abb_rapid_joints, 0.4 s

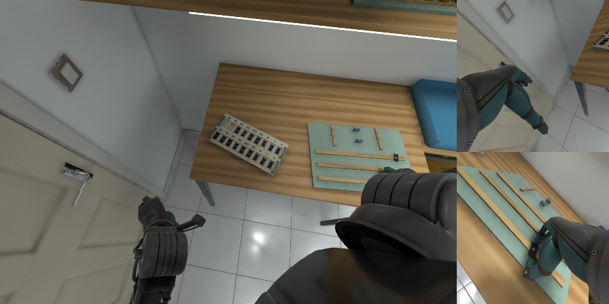R joints -66 -2 66 92 101 -48 -68, -123 -631 12, 1 0 -100, 85 -52 0, 28, tips 16 17 107, 16 77 107, 7 43 74, -10 40 66. L joints 15 20 -51 136 -6 -107 52, 368 48 180, 0 0 -100, -100 0 0, 96, tips 15 12 123, 21 -106 124, 4 -106 125, -13 -107 122. Torso joints 555. Base. Head -45 66. Camera 202 -42 756, 29 -29 -91, -71 -71 0
T_ROB_R: MoveAbsJ [-66.2,-1.7,66.5,92.1,100.5,-48.4,-68.0], vmax, fine, tool0;
T_ROB_R: g_MoveTo 27.8;
T_ROB_R: Set_thumb [16.4,17.0,106.5];
T_ROB_R: Set_index [16.1,76.5,107.4];
T_ROB_R: Set_middle [6.5,43.2,74.4];
T_ROB_R: Set_ring [-9.8,40.4,65.6];
T_ROB_L: MoveAbsJ [14.7,20.0,-51.1,135.9,-5.8,-106.6,52.0], vmax, fine, tool0;
T_ROB_L: g_MoveTo 96.0;
T_ROB_L: Set_thumb [15.0,12.0,123.1];
T_ROB_L: Set_index [21.1,-105.6,124.2];
T_ROB_L: Set_middle [4.0,-106.2,125.3];
T_ROB_L: Set_ring [-12.6,-106.9,121.5];
Set_torso [555.2];
Set_base [0.0,0.0,0.0];
Set_head [-45.0,66.0];

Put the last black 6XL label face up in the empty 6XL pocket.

T_ROB_R: MoveAbsJ [-66.2,-1.7,66.4,92.2,100.5,-48.3,-68.0], vmax, fine, tool0;
T_ROB_R: g_MoveTo 20.3;
T_ROB_R: Set_thumb [16.4,22.0,106.5];
T_ROB_R: Set_index [16.1,71.5,107.4];
T_ROB_R: Set_middle [6.6,43.2,74.5];
T_ROB_R: Set_ring [-9.9,40.4,65.7];
Set_head [-44.8,66.0];
